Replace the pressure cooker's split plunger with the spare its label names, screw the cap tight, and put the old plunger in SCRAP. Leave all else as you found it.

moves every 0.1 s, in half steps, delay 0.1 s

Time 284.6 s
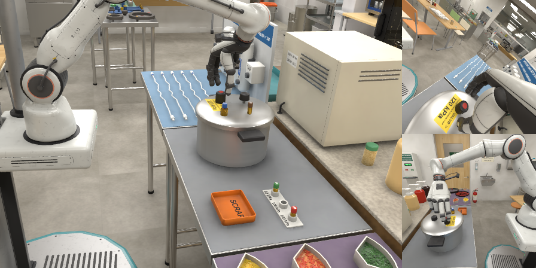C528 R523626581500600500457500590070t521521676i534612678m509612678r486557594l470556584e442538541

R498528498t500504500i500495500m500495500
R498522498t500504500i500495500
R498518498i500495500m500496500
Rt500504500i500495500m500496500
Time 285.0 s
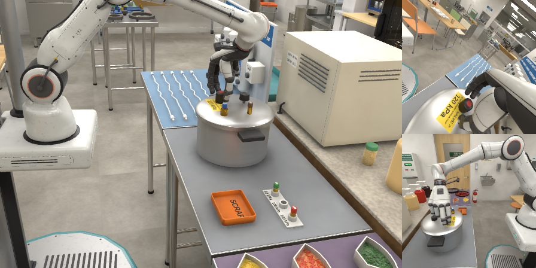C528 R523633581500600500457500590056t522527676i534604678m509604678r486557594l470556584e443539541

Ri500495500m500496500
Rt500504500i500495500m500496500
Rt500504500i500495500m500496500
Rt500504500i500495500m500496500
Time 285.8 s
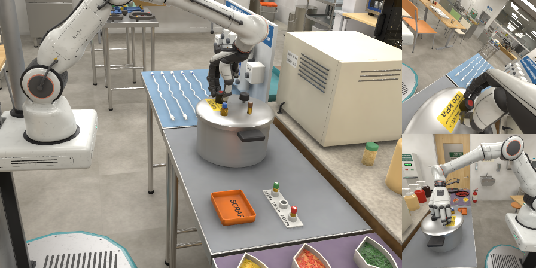C528 R523634581500600500457500590035t521536677i534591678m509594678r486557594l470556584e443539541

Rt500504500i500495500m500496500
Rt500505500i500495500m500496500
Rt500501500i500499500m501500500
Rt501510497i499496498m500497498r500500498l501500499
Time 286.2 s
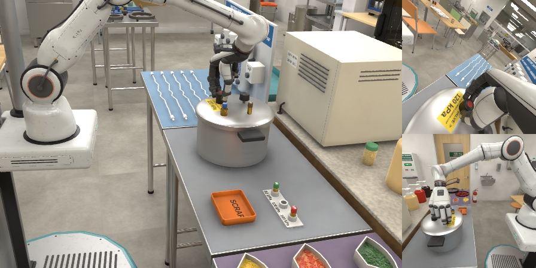C528 R523634581500600500457500590029t521539677i534587679m509591678r486557594l470556584e443539541

Rt502520495i498492497m499492497r500500496l501500496
Rt503525493i498488496m499489496r500500496
Rr500500496l501501496
Rt502524493i498486496m500488496r500500496l501501496
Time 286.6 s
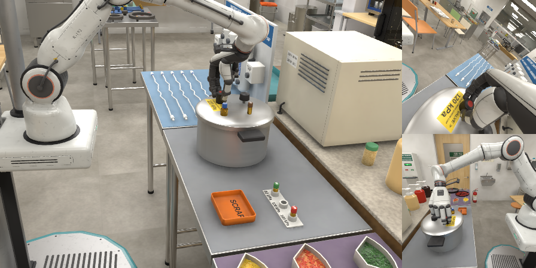C528 R523634581500600500457500590026t521541676i533587678m509591678r486557590l470556581e443539541

Rr500500496
Rr500501496l500501497
Rr500501496l500501497
R500496498
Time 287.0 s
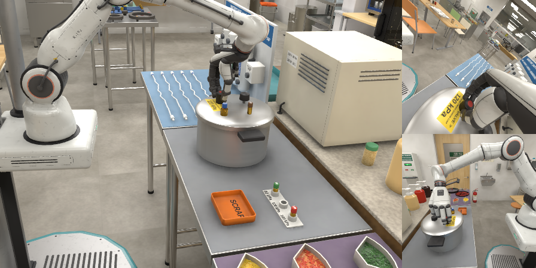C528 R523634581500600500457500590026t521541676i534586678m509590678r486557585l470558576e443539541

R498476498m499488495r499501497l500501497
R498452498
R498436492r499502498l500501498
R498432482
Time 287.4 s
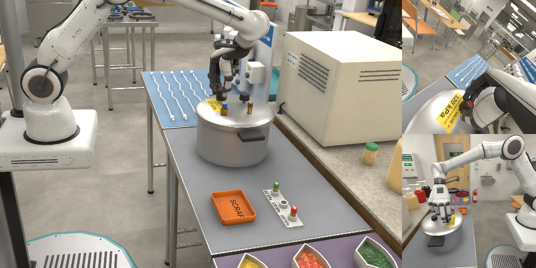C528 R523627581500600500456500590026t521541676i534586678m508590678r486558581l469559573e441538540

R498446464
R501466445r500502498l500500499
R502482424
R502494412
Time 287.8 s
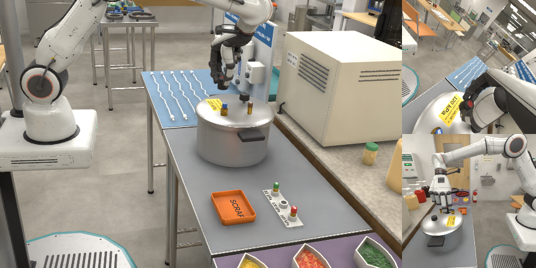C528 R523617572501600500457500590026t521541676i534586678m508590678r486560580l469559572e440536536

R501504420
R501512438
R500524461
R498532482
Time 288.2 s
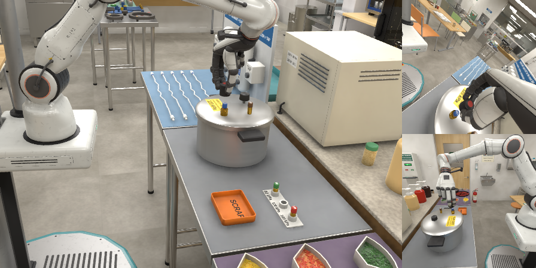C528 R524618556500600501457500590026t521541676i534586678m508590678r486561579l469559572e441537532

R499532494
R498526498
R498514500
R498504500
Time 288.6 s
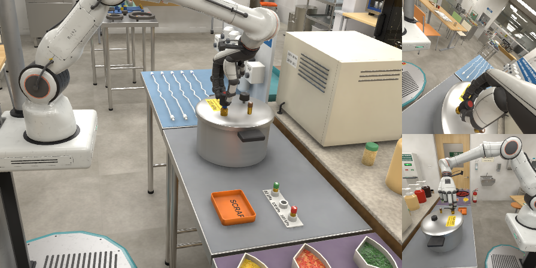C528 R524625555500600500457500590026t521541676i534586678m508590678r486561579l469559572e442538531

hold
hold
hold
R498504498
R498508500
